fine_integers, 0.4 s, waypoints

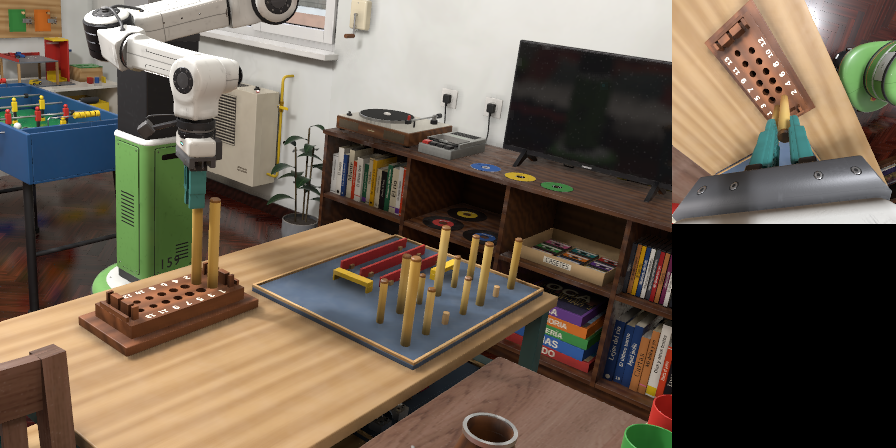R 574 -393 215, 0 0 -100, -92 38 0, 18. Base. Camera 1621 -1225 658, -61 72 -33, 74 66 8
57419,-39278,21520,-17405,26109,-6,1836,0,0,0

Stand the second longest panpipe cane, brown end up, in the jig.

57510,-39209,19568,-17409,26106,-23,5,-5,0,0
